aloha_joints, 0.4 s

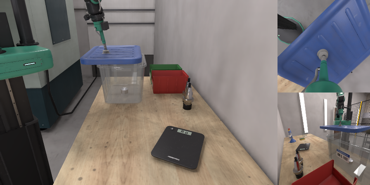R joints -86 25 4 101 3 38 76, 85 498 304, -2 23 -97, -13 97 23, 0. Torso joints 935. Camera 876 -79 489, -64 66 -39, 72 69 0
[-1.498, 0.428, 0.064, 1.761, 0.059, 0.664, 1.326, 0.00, 0.935]

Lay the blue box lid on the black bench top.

[-1.323, 0.194, 0.115, 2.023, 0.128, 0.595, 1.097, 0.00, 0.935]
